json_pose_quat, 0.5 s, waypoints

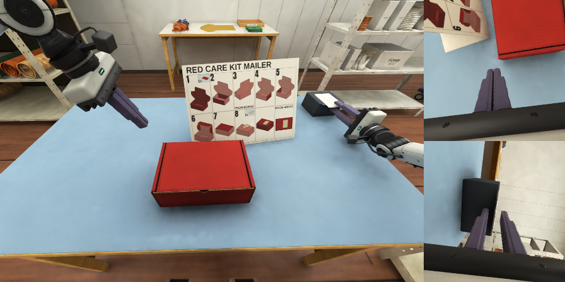R 728 -546 74, 99 11 -6, 6 1 100, 24. L 489 195 182, 18 -30 -94, -98 -5 -17, 1. Base. Head 0 46. Camera 151 0 453, 70 0 -72, 0 -100 0
{"right": {"position": [0.728, -0.546, 0.074], "rotation": [0.458, 0.487, 0.542, 0.509], "gripper": 0.024}, "left": {"position": [0.489, 0.195, 0.182], "rotation": [0.046, 0.706, -0.686, 0.169], "gripper": 0.001}, "base": [0.000, 0.000, 0.000], "head": [-0.002, 0.798]}

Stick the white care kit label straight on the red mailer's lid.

{"right": {"position": [0.735, -0.545, 0.074], "rotation": [0.459, 0.488, 0.542, 0.508], "gripper": 0.021}, "left": {"position": [0.489, 0.195, 0.181], "gripper": 0.005}}
